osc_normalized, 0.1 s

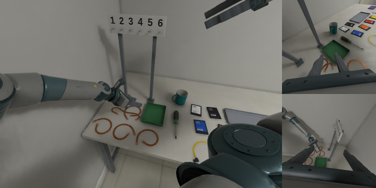R 379 -603 579, 73 39 -55, 51 -86 6, 128. L 551 -384 149, -3 -73 -68, -100 4 0, 46. Camera 119 -59 671, 59 -49 -65, -64 -77 0

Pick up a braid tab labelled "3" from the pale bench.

[0.000, 0.001, -0.055, 0.000, 0.000, 0.000, -1.00, 0.003, -0.002, -0.053, 0.000, 0.000, 0.000, 0.28]
